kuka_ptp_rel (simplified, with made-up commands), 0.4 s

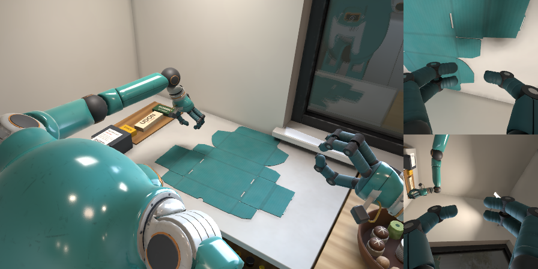R joints -21 73 49 106 1 80 91, 269 -370 476, 15 97 21, -33 -15 93, 37, tips 0 -28 130, 12 26 131, -12 26 131. L joints 74 35 -39 54 66 -79 -68, 669 181 117, 25 -23 -94, 7 97 -22, 37, tips 0 28 130, 12 -26 130, -12 -26 130. Torso joints 474. Base. Camera -271 -451 847, 70 44 -56, 53 -85 1

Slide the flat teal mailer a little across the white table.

R: PTP_REL {A1 10.00, A2 -3.26, A3 -20.51, A4 -2.72, A5 11.58, A6 -7.29, A7 -7.17}
R: GRIP(37.2)
L: PTP_REL {A1 -0.10, A2 -0.16, A3 -0.06, A4 -0.32, A5 0.01, A6 0.12, A7 -0.17}
